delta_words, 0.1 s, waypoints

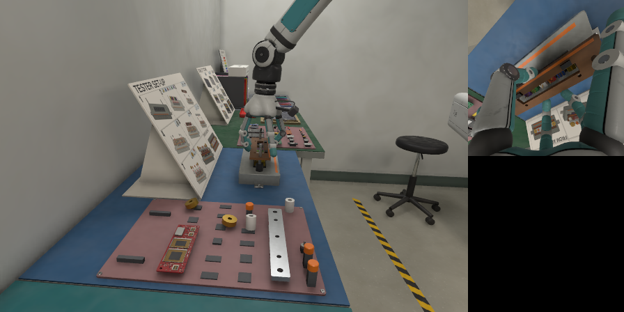R 79 250 833, -5 100 0, -99 -5 9, 57, tips 0 -36 148, 113 -37 129, 21 30 149, -20 30 149, -112 -37 129. Camera 322, 1 32 95, 100 -2 0

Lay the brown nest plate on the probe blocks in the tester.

R down 10 tipaway 0 close 15t500517493i499501501m494487496r506488496l500500500
